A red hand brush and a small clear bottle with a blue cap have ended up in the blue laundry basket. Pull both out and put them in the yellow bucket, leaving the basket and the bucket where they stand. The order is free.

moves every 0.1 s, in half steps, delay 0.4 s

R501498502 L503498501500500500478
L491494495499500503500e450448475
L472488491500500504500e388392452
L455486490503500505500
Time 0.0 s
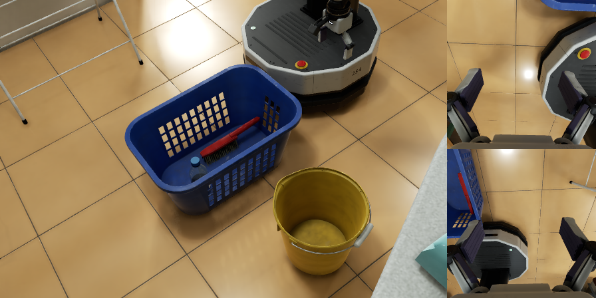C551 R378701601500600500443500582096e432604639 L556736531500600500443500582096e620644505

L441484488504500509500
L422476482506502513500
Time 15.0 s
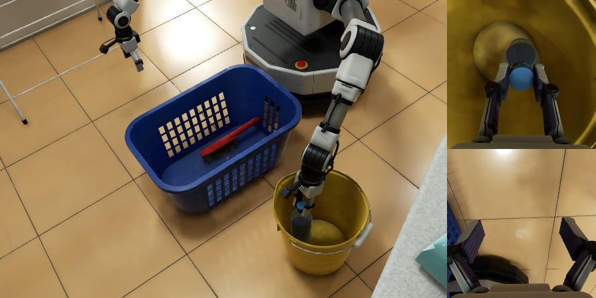C551 R378792601500600500443500582096e432695639 L524812440482598489446500584030e567707496

L501500502500500500528
hold
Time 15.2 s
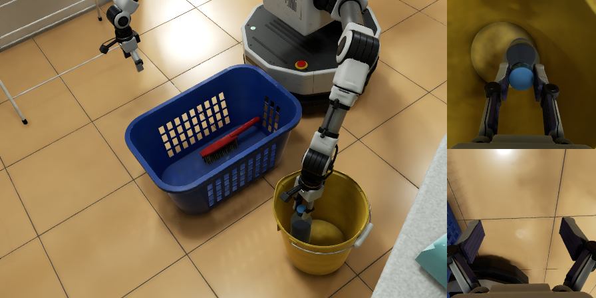C551 R378792601500600500443500582096e432695639 L524816440482598489446500584030e565710496

L501502502
L500498500
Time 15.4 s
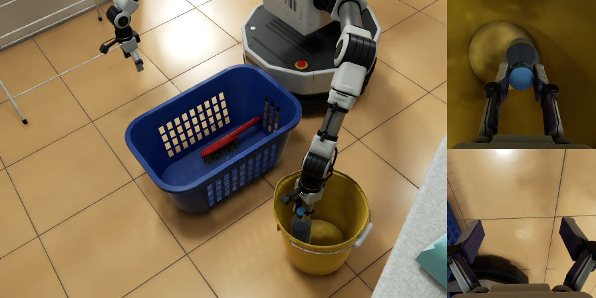C551 R378792601500600500443500582096e432695639 L524819440482598489446500584030e563711495

hold
hold
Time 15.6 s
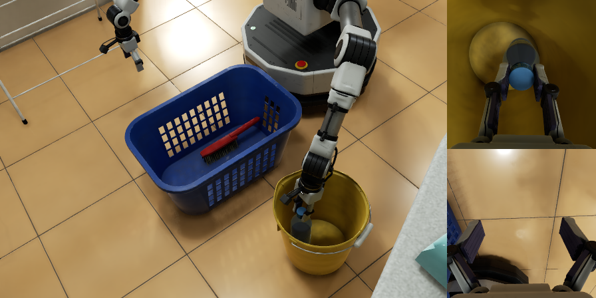C551 R377792601500600500443500582096e432695639 L524819440482598489446500584030e563711495

hold
L501464502
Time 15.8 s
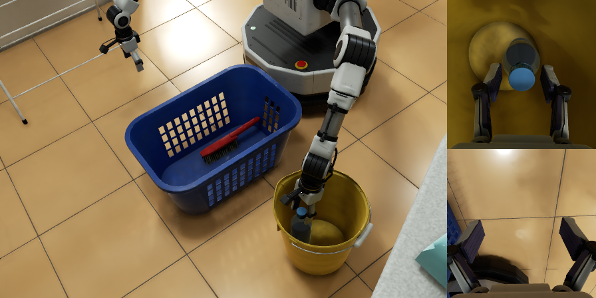C551 R377792601500600500443500582096e432695639 L524819440482598489446500584053e563712495

L501430502
L499406503
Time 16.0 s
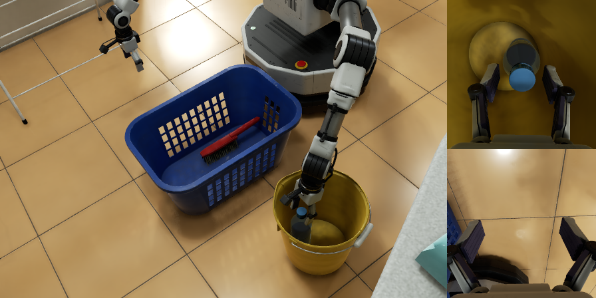C551 R378792601500600500443500582096e432695639 L524819440482598489446500584058e563712495

L496400506
L484396521501500497500
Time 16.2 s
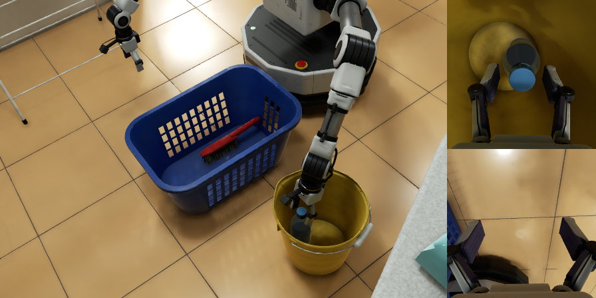C551 R377792601500600500443500582096e432695639 L524819440482598489446500584058e563712495

L469406537502500495518
L452432556505500491500
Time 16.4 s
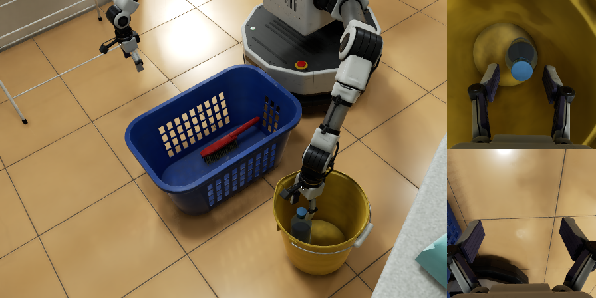C551 R378792601500600500443500582096e432695639 L524810440482598489446500584058e567707496

L437460572506498490500
L431484582506498488500
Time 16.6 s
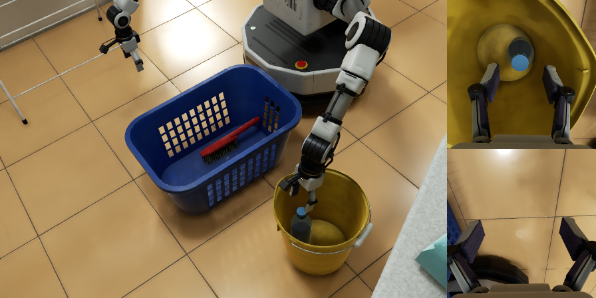C551 R378792601500600500443500582096e432695639 L523799441482598489446500584058e571701498

L430494585507498488500
L431498586509498487500
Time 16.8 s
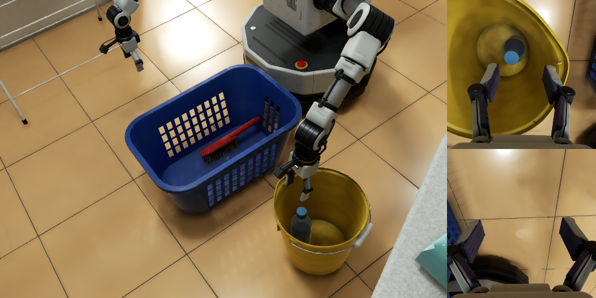C551 R378792601500600500443500582096e432695639 L519789445484598489446501584063e572695501

L432500586510498484500
L433500587512498483500
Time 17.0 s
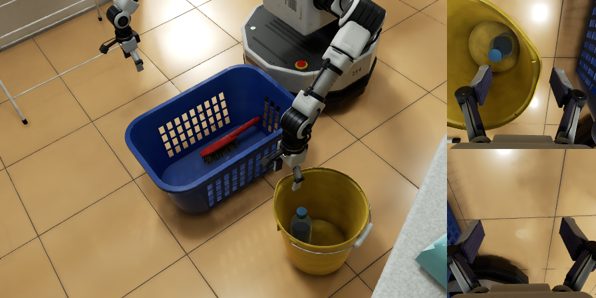C551 R377792601500600500443500582096e432695639 L512786453488599491445501584076e567689504

L432502590514498482500
L434506589515498480500
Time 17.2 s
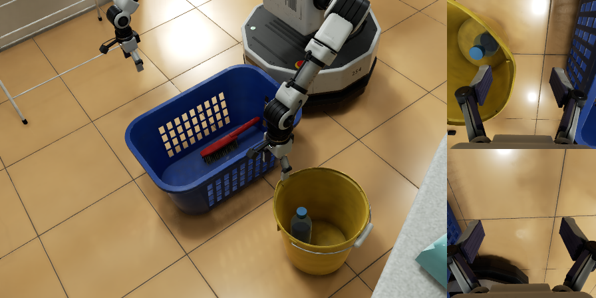C551 R378792601500600500443500582096e432695639 L504786462494600493445502583076e558685507

L436514588515498480500
L435528587514500482500
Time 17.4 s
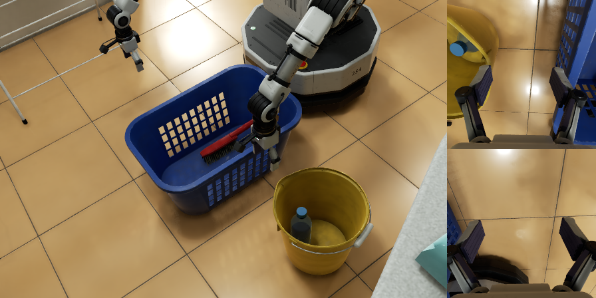C551 R378792601500600500443500582096e432695639 L497786472500600496444503583076e547682512

L438540583513500485500
L441552580512498488500
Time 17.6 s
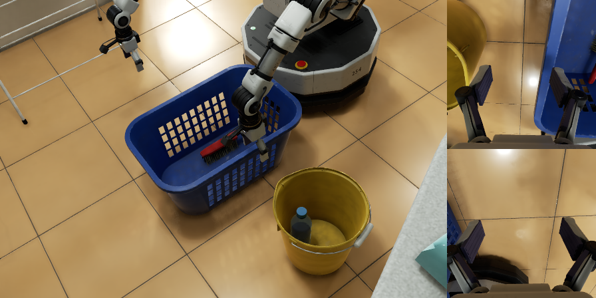C551 R378792601500600500443500582096e432695639 L490786481508600501444504583076e536681518

L441558577509498491500
L443564572508500494500
